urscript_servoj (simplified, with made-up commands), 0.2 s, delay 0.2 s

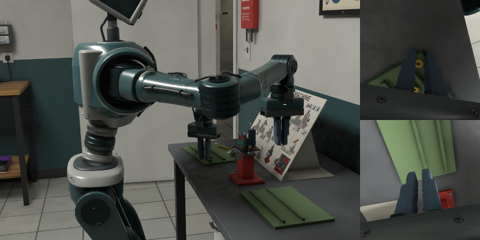R joints 85 55 -78 100 -92 99 -47, 469 -285 1040, 0 -2 -100, -100 -2 1, 8. L joints 67 35 -90 120 -113 89 139, 336 93 892, 0 0 -100, -80 60 0, 12. Torso joints 444. Base. Camera -25 -1442 1379, 17 96 -22, 98 -18 -3
right: servoj([1.4788, 0.9670, -1.3566, 1.7405, -1.6076, 1.7305, -0.8264])
right: rq_move(236)
left: servoj([1.1714, 0.6080, -1.5658, 2.1006, -1.9701, 1.5465, 2.4206])
left: rq_move(226)
set_torso([0.444])
set_base([0.000, 0.000, 0.0000])

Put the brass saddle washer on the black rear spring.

right: servoj([1.4790, 0.9672, -1.3565, 1.7415, -1.6075, 1.7308, -0.8256])
right: rq_move(234)
left: servoj([1.3178, 0.3569, -1.4779, 1.9190, -1.7977, 1.6537, 2.1940])
left: rq_move(233)
